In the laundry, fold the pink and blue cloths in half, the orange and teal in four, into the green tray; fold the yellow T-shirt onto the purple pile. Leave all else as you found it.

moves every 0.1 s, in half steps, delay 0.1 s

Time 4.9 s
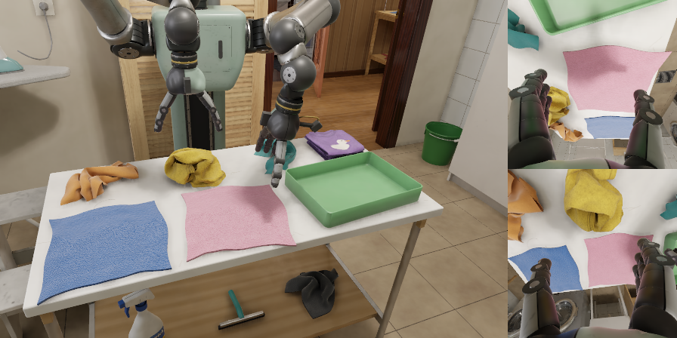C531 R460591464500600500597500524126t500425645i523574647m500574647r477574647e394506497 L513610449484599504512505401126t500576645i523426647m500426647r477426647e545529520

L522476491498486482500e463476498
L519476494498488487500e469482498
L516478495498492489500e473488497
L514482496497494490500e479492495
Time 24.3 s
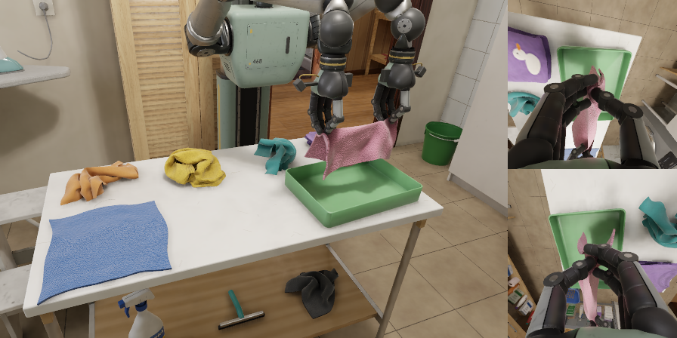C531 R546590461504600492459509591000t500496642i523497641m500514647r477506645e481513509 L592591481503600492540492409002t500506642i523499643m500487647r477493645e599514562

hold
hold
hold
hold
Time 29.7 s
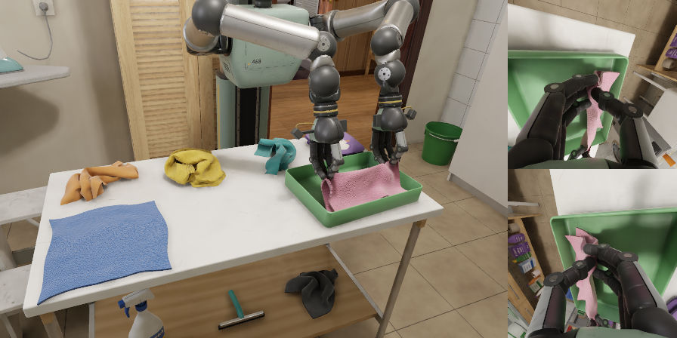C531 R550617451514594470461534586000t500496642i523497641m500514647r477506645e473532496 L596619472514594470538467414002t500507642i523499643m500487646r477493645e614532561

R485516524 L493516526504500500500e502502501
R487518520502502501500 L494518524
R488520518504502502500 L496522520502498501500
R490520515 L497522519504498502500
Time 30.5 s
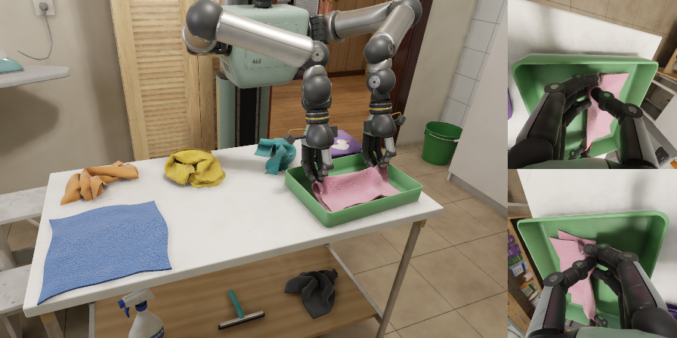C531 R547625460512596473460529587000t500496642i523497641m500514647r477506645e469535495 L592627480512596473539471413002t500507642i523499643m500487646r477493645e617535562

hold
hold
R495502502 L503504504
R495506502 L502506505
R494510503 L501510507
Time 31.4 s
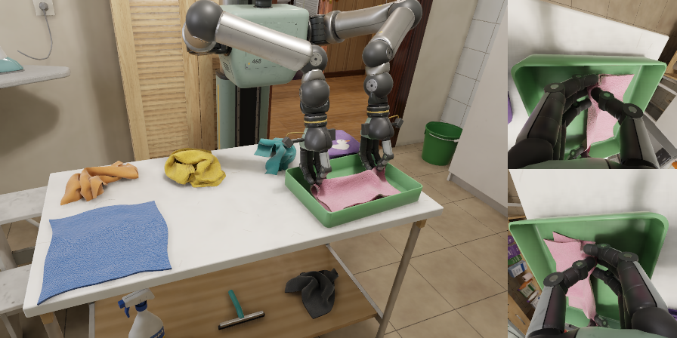C531 R546628461512596473460530587000t500496642i523497641m500514647r477506645e469535495 L592629481512596473539471413002t500507642i523499643m500487646r477493645e617536562

R493514505 L501514507
R494510503 L501510507
R494508503 L502508505
hold
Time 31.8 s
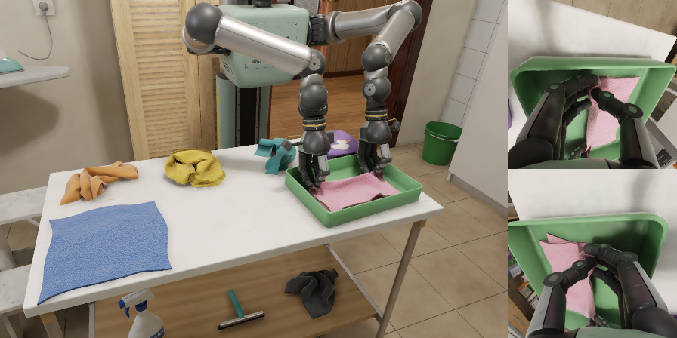C531 R545631462512596473460529587000t500496642i523497641m500514647r477506645e469537494 L591632482512596473539471413002t500507642i523499643m500487646r477493645e618538562

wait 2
Rt500517489i500500501m500482493r500491496 Lt500484491i500502499m500514495r500508497
Rt500508496i500505503m500487496r500496499 Lt500487493i500499500m500513496r500506497
Rt500495502i500513505m500496499r500504502 Lt500488494m500512496r500505498
Rt500491503i500514505m500498499r500506502 Lt500495498i500495502m500508498r500501499
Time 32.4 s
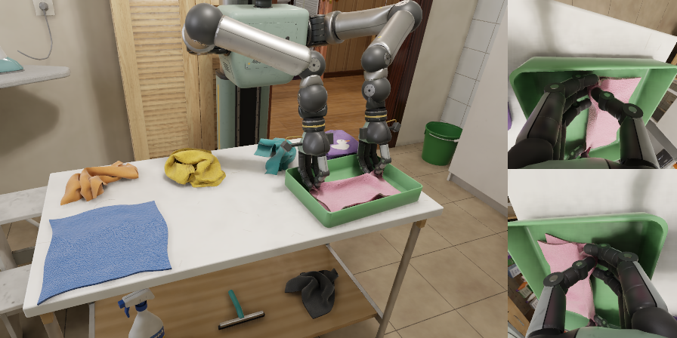C531 R545632462512596473460530587001t500495642i523498642m500514647r477506645e469537494 L591633482512596473539471413002t500507642i523499643m500487647r477493645e618538562

Rt500491503r500506501 Lt500504501i500492503m500503499r500497501
Rt500492502r500504500 Lt500506502i500491503m500501499r500496501
Ri500504500m500502500r500503500 Lt500509502i500491502m500499499r500494501
Ri500504500m500503500r500503500 Lt500510502m500498499r500494501
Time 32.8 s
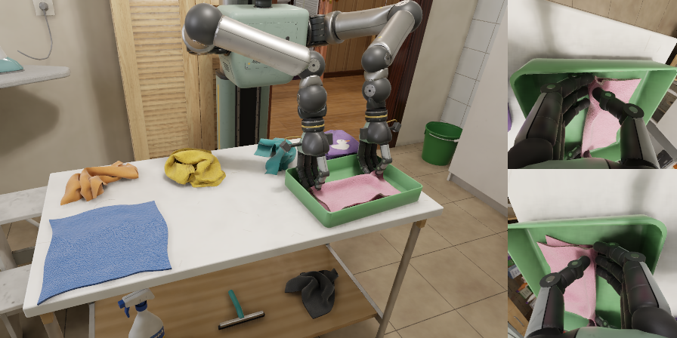C531 R545632462512596473461529587007t500487645i523511647m500512646r477512647e469537494 L592633483512596473540471413005t500510643i523491645m500487647r477490646e618538562

Rt500498500r500502500 Lt500507501m500498500r500496500
Rr500501500 Lt500502500r500499500
Rt500498499i500503500m500503500r500502500 Lt500502500i500497500m500497500r500497500
Rt500497500i500503500m500503500r500503500 Li500497500
R499496502 L498496504m500497500r500498500
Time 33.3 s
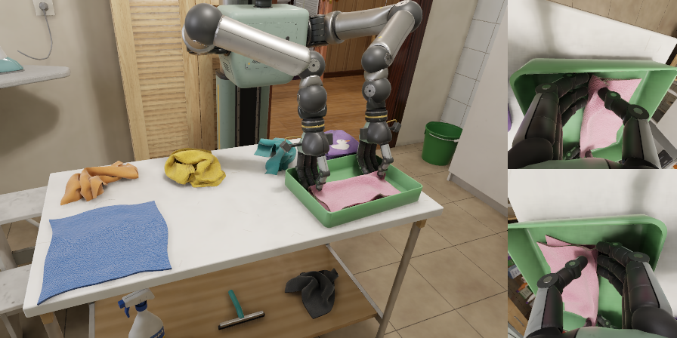C531 R545632462512596473461529587014t500483645i523515647m500515646r477515647e469537494 L592633483512596473540471413015t500518645i523485646m500485646r477485646e618538562

hold
Rt500497500i500503500m500503500r500502500 Lt500503500i500497500m500497500r500497500
Rt500497500r500503500
Rr500502500
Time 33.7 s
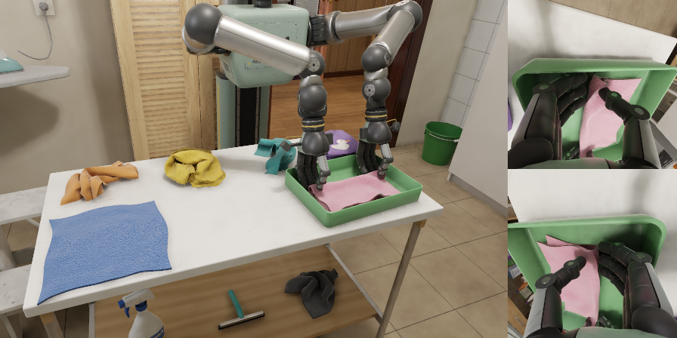C531 R545632462512596473461529587019t500481645i523518647m500518646r477518647e469537494 L591633483512596473540471413019t500519645i523482646m500482646r477482646e618538562

hold
Rt500497500i500502500m500503500r500502500 Lt500503500i500497500m500497500r500497500
R499496502t500497500i500503500m500503500r500503500 Lt500503500i500497500
L499496502t500503500
hold
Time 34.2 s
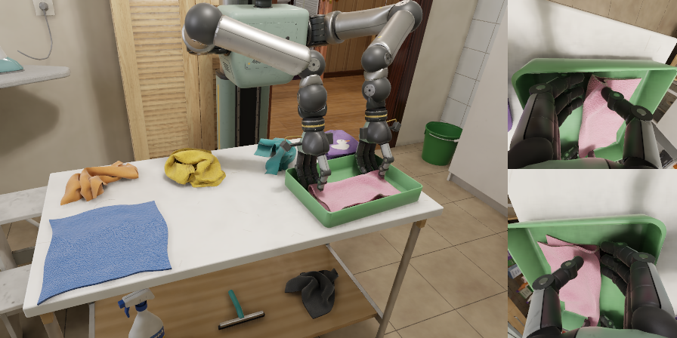C531 R545631462512596473461529587027t500477645i523522647m500522646r477522647e469537494 L591633483512596473540471413027t500523645i523478646m500478646r477478647e618538562

R499496502t500498500i500502500m500502500r500502500 L499496502t500502500i500498500m500498500r500499500
R498494504502500501500 L498494504502500501500r500499500
R497488505504500502500t500498500i500502500m500502500r500502500 L497488505504500502500t500502500i500498500m500498500r500498500
R497482510504500502500 L495482509504502502500
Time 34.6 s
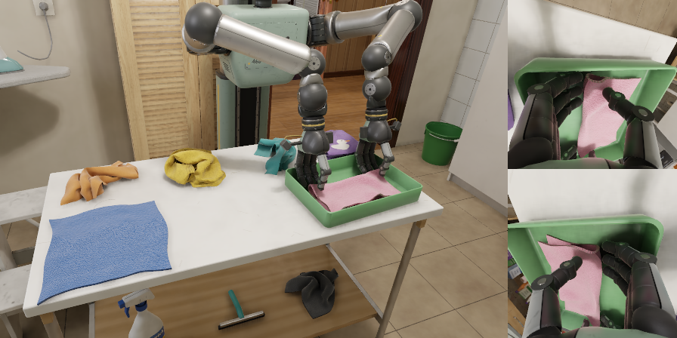C531 R545631462511596474461528587031t500475645i523524647m500524647r477524647e469537494 L591632483511596474540472413031t500525645i523476647m500477646r477477647e618537562

R496478511504500500500t500498500i500502500m500502500r500502500 L494476511504500500500t500502500i500498500m500498500r500498500
R493476512504500502500 L493474512504500500500
R492472511504500502500t500498500 L493472512504500502500t500502500m500498500
R493470512505500503500m500501500 L497470514505500503500i500499500r500499500
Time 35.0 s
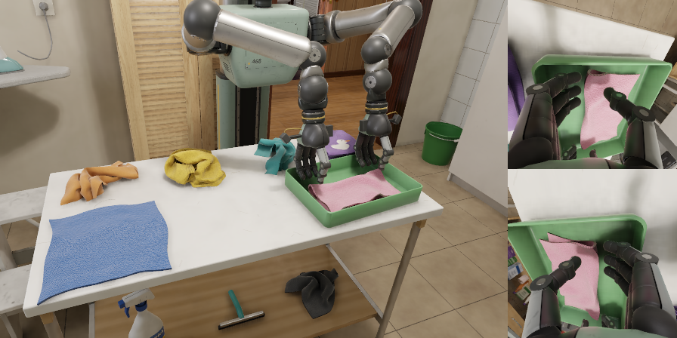C531 R544627464511597477460526588034t500474645i523525647m500525647r477525647e468534495 L590628485511597477539474412034t500527645i523475647m500475646r477475647e618535563

R492466511507500504500 L497466514507500504500
R492462511510500503500 L498462517509500505500
R485456510509500505500i500501500r500501500e500472512 L499456518509500505500r500499500e488470505
R482450513509500505500e502458517 L498450520509500505500e482456508
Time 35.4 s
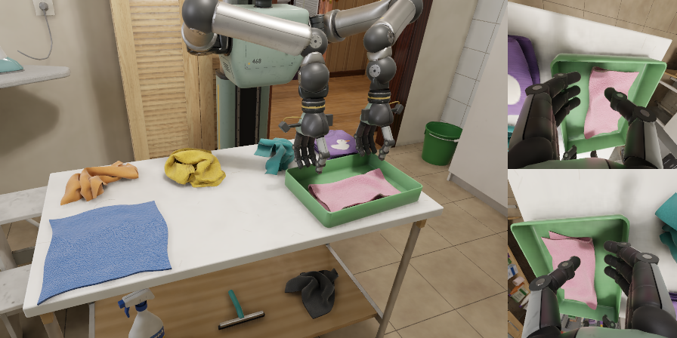C531 R542618466508598483460519590036t500472645i523526647m500526647r477526647e467531496 L590620488508598483540481410037t500528645i523474647m500474646r477474647e618531564

R479444514509500505500e500456521 L499444522510500503500e483456511
R477440513509500505500e500452525 L500440525510500503500e479452514
R478446511509500505500t500499500m500501500e503456524 L500444521509500505500t500501500i500499500m500499500e479456514
R484454509507500504500e502470517 L502454517507500504500e485470510
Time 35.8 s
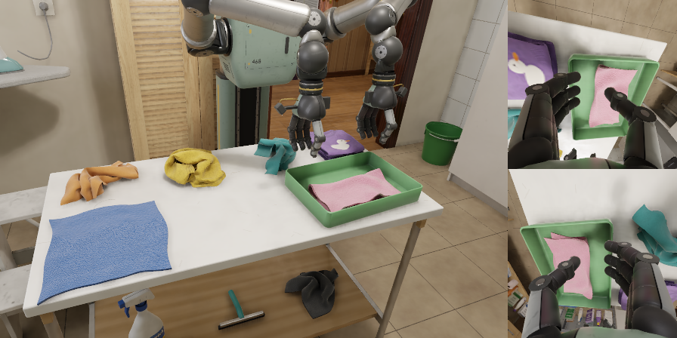C531 R537606469505599489459512590036t500472645i523527647m500526647r477527647e466520500 L590608493505599489541488409037t500528645i523474647m500474646r477473647e614521568

R490472506e502486508 L500472512
R496488503502500501500 L500488504
hold
hold
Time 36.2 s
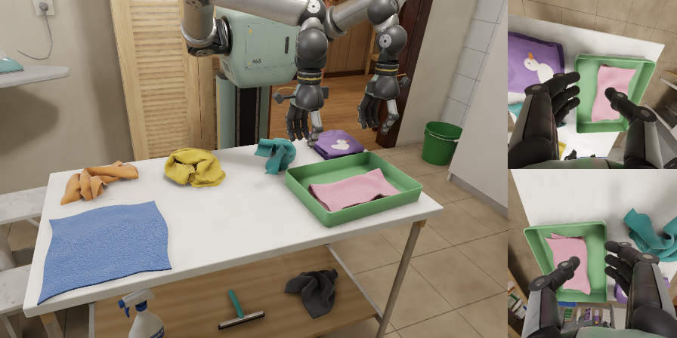C531 R536601470504600492459509591038t500471645i523527647m500527647r477527647e465516503 L590603495504600492541491409038t500529645i523473647m500473646r477473647e613516570

hold
L498498504
hold
hold
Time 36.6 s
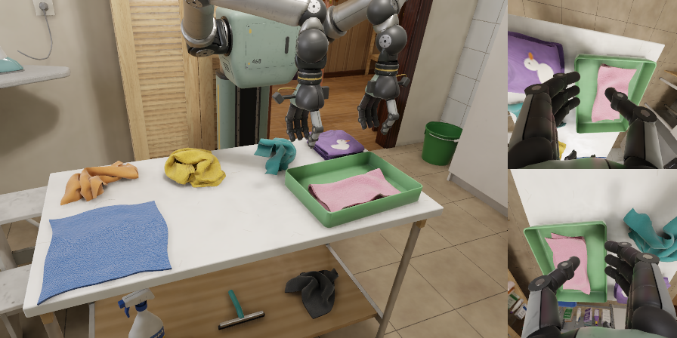C531 R536601470504600492459509591038t500471645i523527647m500527647r477527647e465516503 L590603495504600492541491409038t500529645i523473647m500473646r477473647e613516570

hold
R511508492t500501500m500499500
R522516480502500501500t500502500i500498500m500498500r500498500
R532526470504500502500t500504499
R540534465504500502500t500507498i500496499m500497499r500496499
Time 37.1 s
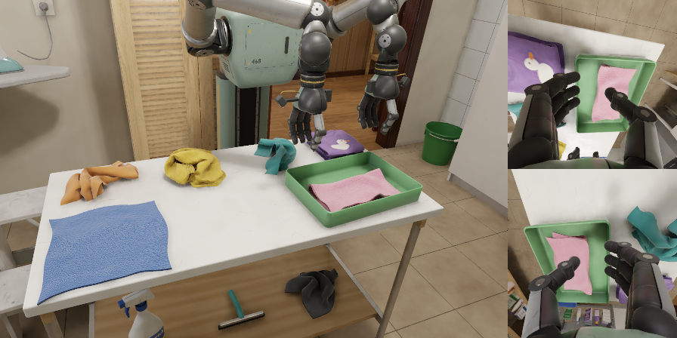C531 R538603468503600493459508591037t500472645i523526647m500526647r477526647e469517503 L590603495504600492541491409038t500529645i523473647m500473646r477473647e613516570

R540538465504500502500t500502500i500498500m500498500r500498500
R537536466504500502500t500504499i500497499m500498499r500497499
R532534467504500502500t500500501i500499500m500500501r500499500
R529534472504500502500t500502500i500497500m500497500r500497500
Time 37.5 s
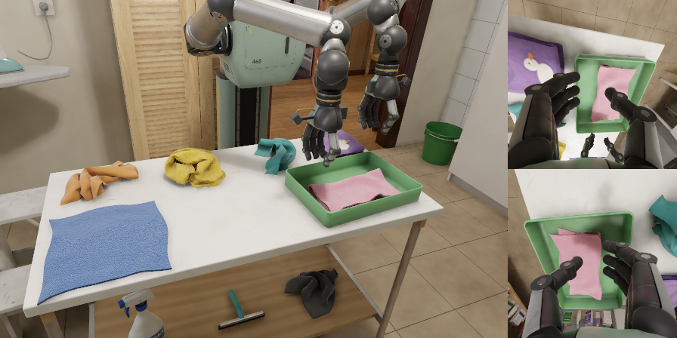C531 R547612460501600497459504591030t500476644i523523646m500524646r477523646e484525503 L590603495504600492541491409038t500529645i523473647m500473646r477473647e613516570

R525536475504500500500t500503499i500499500m500499500r500498500
R521536478t500510497i500495499m500495499r500495499
R517536482500500500500t500501500i500498500m500498500r500498500
R512536486t500501500r500499500
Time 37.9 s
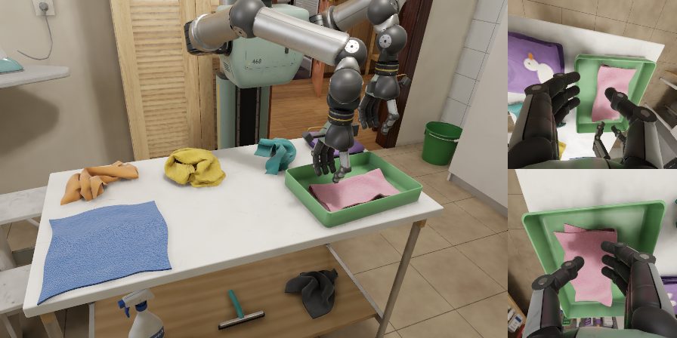C531 R553620453500600500459500591024t500480644i523521646m500522646r477520646e497535505 L591603495504600492541491409038t500529645i523473647m500473646r477473647e613516570

R511538488t500505499i500497499m500496499r500497499
R509536491t500498501i500501500m500501500r500501500
R505530496t500502500i500499500m500499500r500499500
R498524499t500496502i500501501r500501501
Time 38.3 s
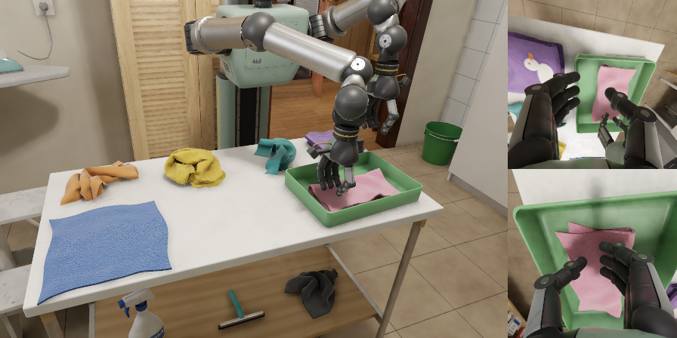C531 R556628450500600500459500591018t500483643i523518646m500519646r477518646e504543507 L590603495504600492541491409038t500529645i523473647m500473646r477473647e613516570

R496518503t500497501
R495516504
R496510503
R496504503
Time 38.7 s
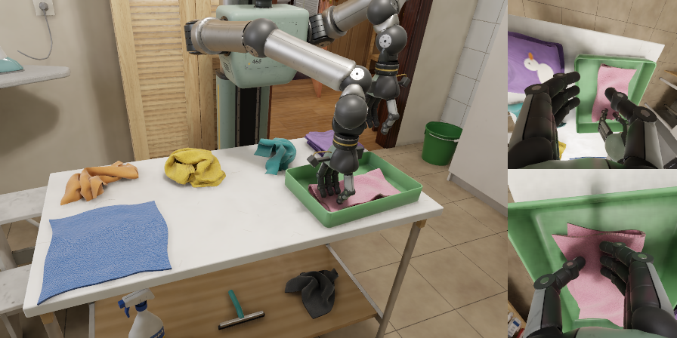C531 R556633450500600500459500591021t500480645i523519646m500519646r477519646e505547506 L590603495504600492541491409038t500529645i523473647m500473646r477473647e613516570

R496504503
Rm500500501
Rt500498501
Rm500501501
hold
R495502504
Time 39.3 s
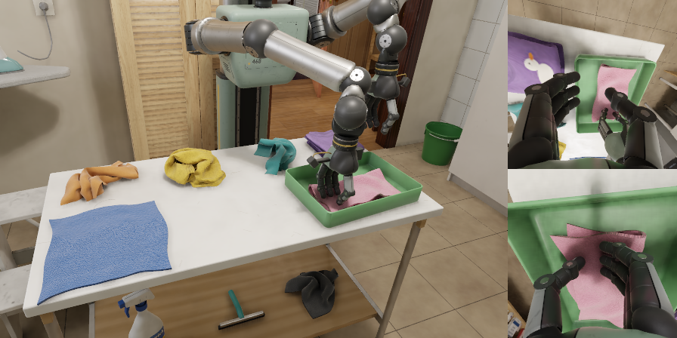C531 R556633450500600500459500591021t500480645i523519646m500519647r477519646e505547506 L590603495504600492541491409038t500529645i523473647m500473646r477473647e613516570

R494500506t500498501
R491502509i500501501
R488502509r500501501
R485502510r500502501
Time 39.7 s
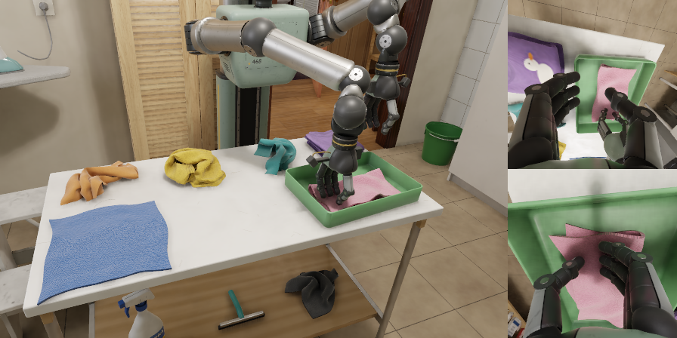C531 R556633450500600499459501591022t500478645i523518646m500518647r477518646e503546505 L591603495504600492541491409038t500529645i523473647m500473646r477473647e613516570

R484502512
R484502512m500503501
R484502512i500503501r500503501
R486502513t500501499
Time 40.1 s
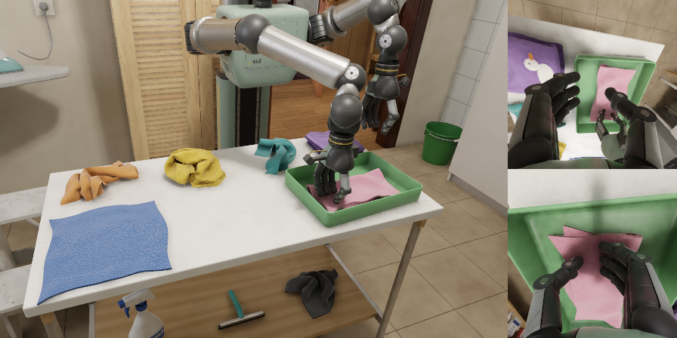C531 R554633452501600499459501591023t500477646i523518646m500518647r477518647e499544504 L591603495504600492541491409038t500529645i523473647m500473646r477473647e613516570

R487502511t500502499
R488502509i500504500m500503500
R488504509t500503499i500504501
Rr500503500
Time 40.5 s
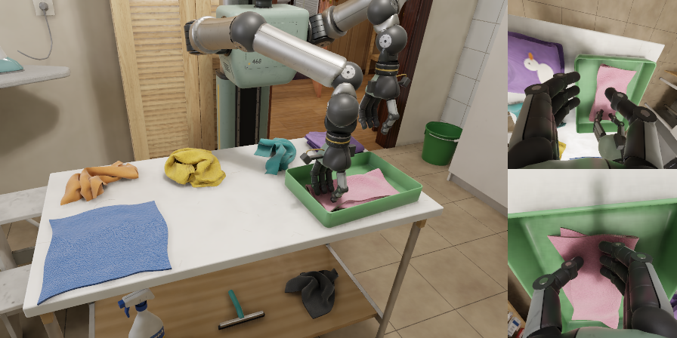C531 R552633453500600499459501591023t500478645i523519646m500519647r477519647e496542502 L590603495504600492541491409038t500529645i523473647m500473646r477473647e613516570

Ri500503501
hold
hold
R495496504m500503501r500503501
R495490504t500500499i500504501m500504501r500504501
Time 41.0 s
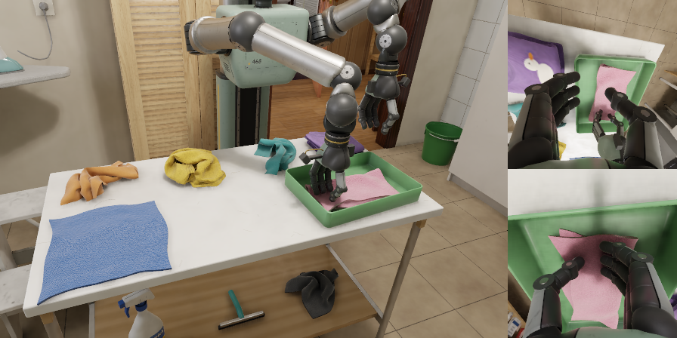C531 R552633453500600499459501591023t500479645i523519647m500520646r477519646e496542502 L590603495504600492541491409038t500529645i523473647m500473646r477473647e613516570

R495482504r500504501
R496472503t500498500i500503500m500501500r500502500
R497464501t500497501i500500499r500500499
R496462503t500496501i500500499m500500499r500500499
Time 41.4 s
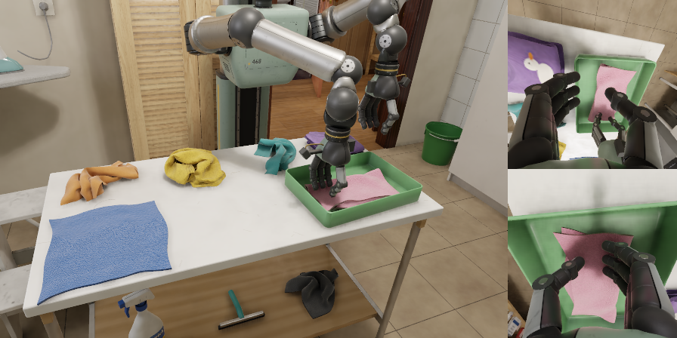C531 R552628453500600500459500591026t500479644i523523647m500523647r477523647e495540502 L590603495504600492541491409038t500529645i523473647m500473646r477473647e613516570

R492460507
R486458513i500501500m500501500r500501500
R478454520t500497500i500502500m500502500r500502500
R469450527t500498500
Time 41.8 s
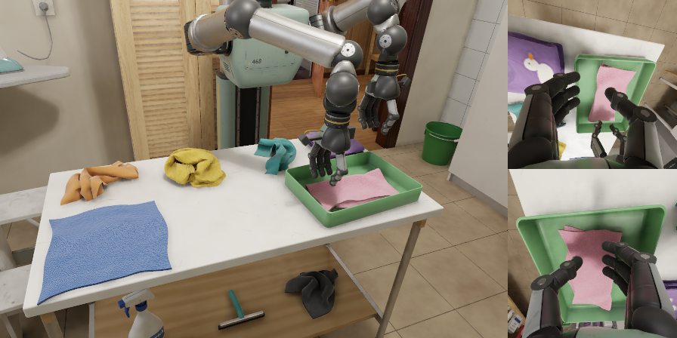C531 R550620455500600500459501591029t500476645i523523647m500523646r477523646e493534503 L590603495504600492541491409038t500529645i523473647m500473646r477473647e613516570

R462446532t500497500i500503500m500503500r500503500
R460446535i500502500m500502500r500502500
R468456530t500497500i500502500m500503500r500502500
R474468522t500498500
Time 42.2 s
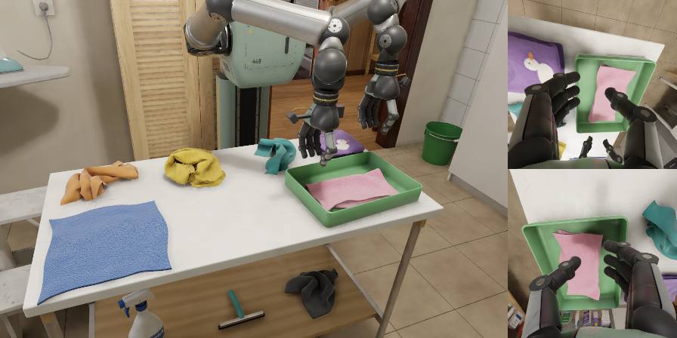C531 R543610461501600499459501591034t500473645i523525647m500525647r477525646e481524502 L590603495504600492541491409038t500529645i523473647m500473646r477473647e613516570

R486484513i500501500m500501500r500501500
hold
hold
hold
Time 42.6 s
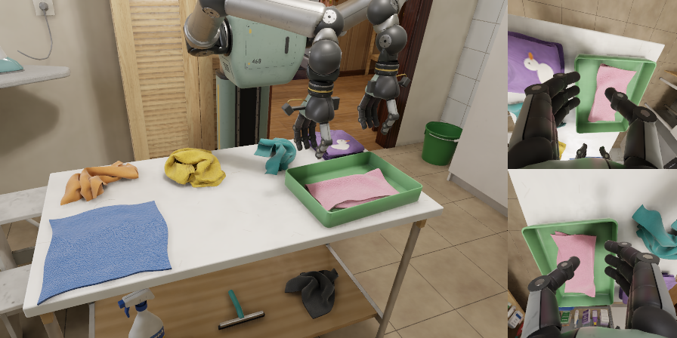C531 R540605464500600499459501591038t500471645i523527647m500527647r477527646e477521502 L590603495504600492541491409038t500529645i523473647m500473646r477473647e613516570

hold
B500495498
B501486495
B502476492
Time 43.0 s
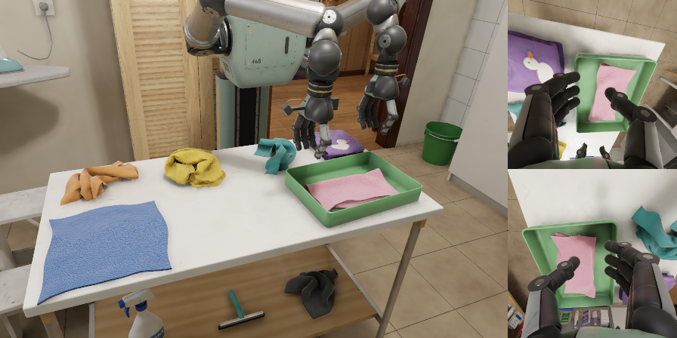C531 R539605463500600499459500591038t500471645i523527647m500527647r477527646e476521502 L589603494503600492541491409038t500529645i523473647m500473646r477473647e612516569

B503466489
B504457485
B504450482
B504444480
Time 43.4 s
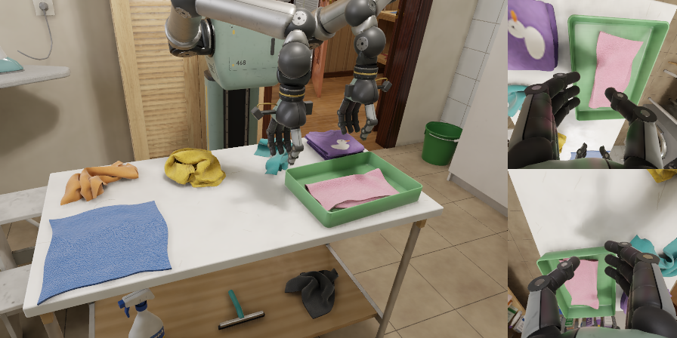C531 R518606454500600500463500593038t500471645i523527647m500527647r477527646e460521496 L570603482503600492537491408038t500529645i523473647m500473646r477473647e598516559

B505440479
B505436477
B505433476
B505433476
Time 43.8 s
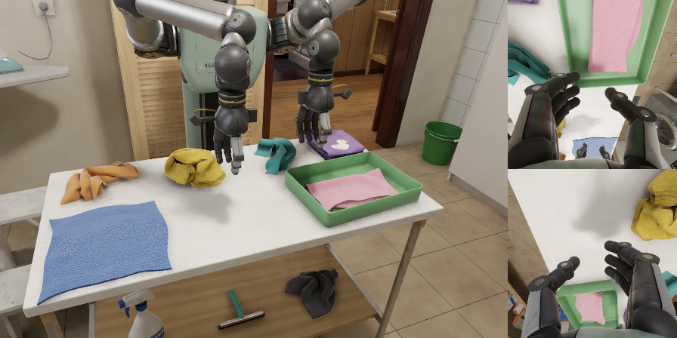C531 R484606440500600500469500595038t500471645i523527647m500527647r477527646e429521487 L537603466503600491531491405038t500529645i523473647m500473646r477473647e571516540

B505433476
B504437477
B504441479
R503496505 B504446481
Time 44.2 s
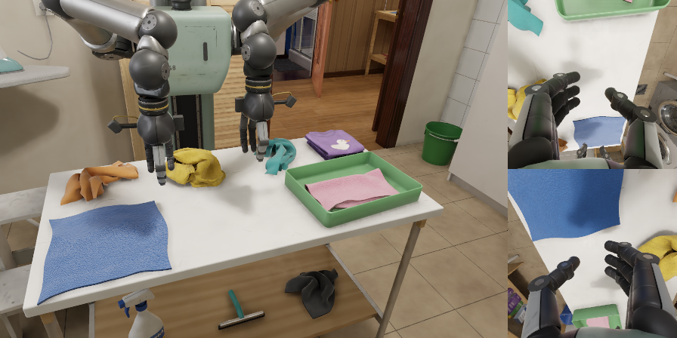C531 R449606430500600500475500597038t500471645i523527647m500527647r477527646e393521479 L504603451503600491525491403038t500529645i523473647m500473646r477473647e539516522

B504454483
B504461485
B503468489
B502477492
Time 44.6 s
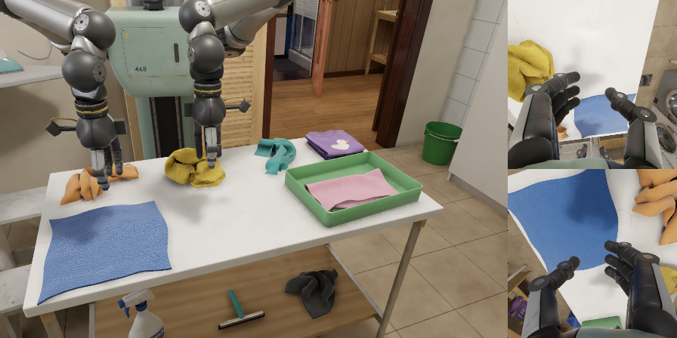C531 R420605423501600500480500598038t500471645i523527647m500527647r477527646e367521475 L476603442502600491519491402038t500529645i523473647m500473646r477473647e515516510

B501488496
hold
hold
hold
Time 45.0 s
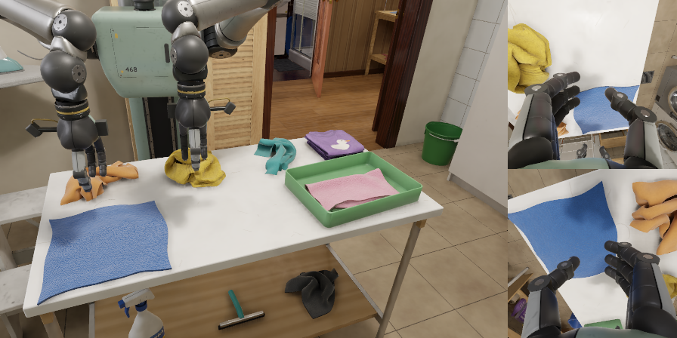C531 R412605421500600500482500598038t500471645i523527647m500527647r477527646e360521474 L468603439502600491518491402038t500529645i523473647m500473646r477473647e508516507

hold
hold
hold
hold
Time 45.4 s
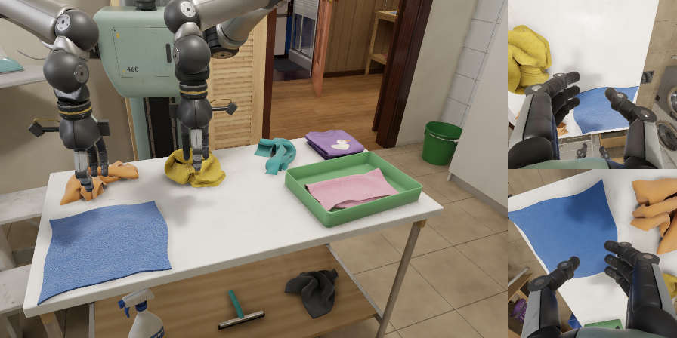C531 R412605421500600500482500598038t500471645i523527647m500527647r477527646e360521474 L468603439502600491518491402038t500529645i523473647m500473646r477473647e508516507

hold
R496506493500498500500e510502501 L489506493500498500500
R489514480500496500500t500501500e516502500 L478516480502496501500t500499500i500501500m500501500
R482520468500494500500e520510495 L465526468504494501500
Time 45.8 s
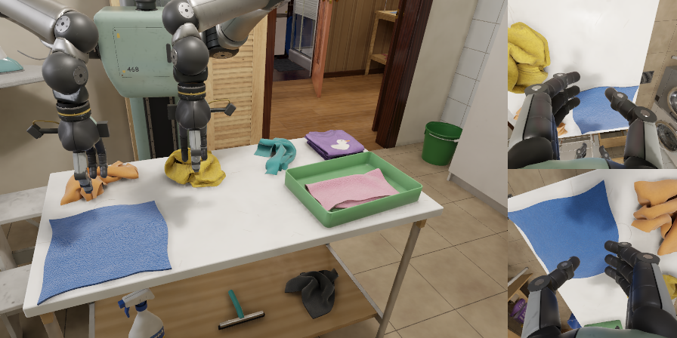C531 R412607420500600500481500598038t500471645i523527647m500527647r477527646e360521474 L467604438502600491519491402038t500529645i523473647m500473646r477473647e507517506

R478526459500492500500 L459532460504492501500r500501500
R478530459500490500500i500499500m500499500r500499500 L459534460504490501500
R481530464498490499500t500501500 L460534463504490501500t500499500m500501500
R482528468498492499500 L463532467504490501500
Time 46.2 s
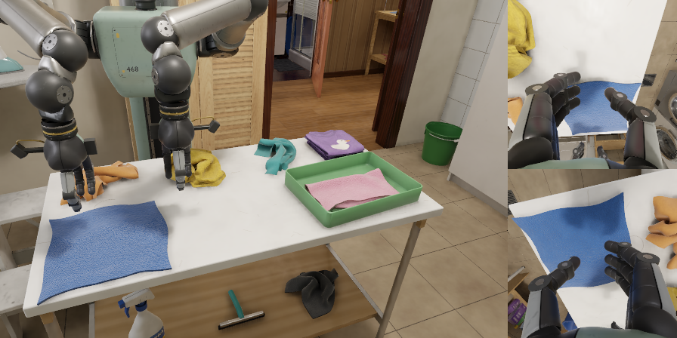C531 R407613411500600500474500597037t500472645i523526647m500527647r477526646e364524472 L458611429501600495525495403037t500528645i523474647m500474646r477474647e496522498

R483526469500492500500i500499500m500499500r500499500 L466534470504492501500t500499500i500501500r500501500
R484528473500490500500m500499500 L472532474503492503500
R488528476498490499500e516540488 L475532477503490503500
R489526480498492499500e518546486 L478532480502492501500
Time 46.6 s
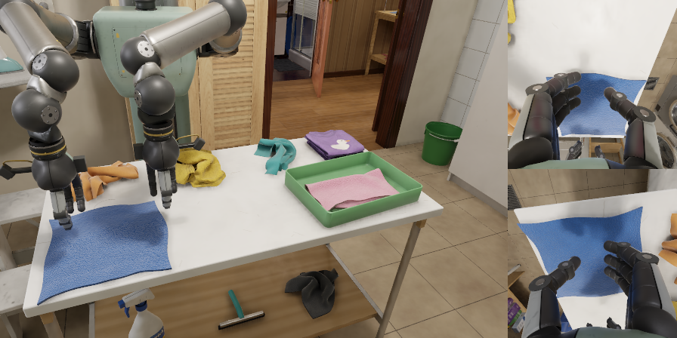C531 R404619403500600500468500595035t500473645i523525647m500526647r477525646e367530470 L451619422500600499532499405035t500527645i523475647m500474646r477475647e483530491

R490526485 L482532483500496500500
R489526487499496502500 L485530486500496500500
R491526487 L487530488
R494526490500498500500 L488530491498498499500
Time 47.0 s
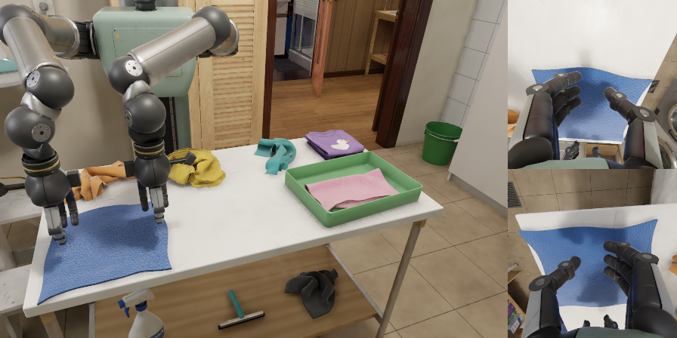C531 R401626399500600500464500593035t500473645i523525647m500525647r477525646e370537468 L447626417500600500536500407035t500527645i523475647m500474646r477475647e473538488

R494524492498498499500 L490528491498496499500
R495520497e512532495 L493522496
R496512499500498500500e514530495 L496516501
R499506502e513522497 L499508502
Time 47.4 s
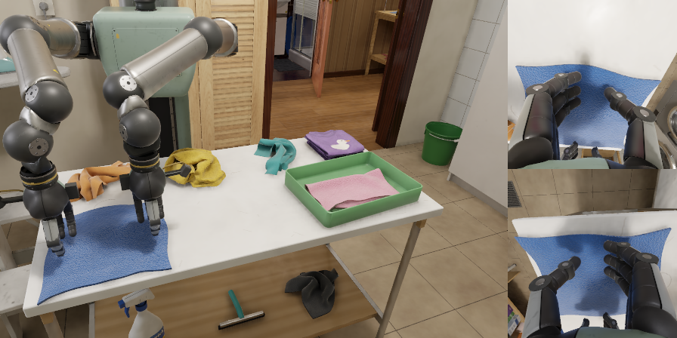C531 R400631397500600500463500593035t500473645i523525647m500525647r477525646e371543467 L445632415500600500538500407035t500527645i523475647m500474646r477475647e468544487

hold
L503498505
hold
hold
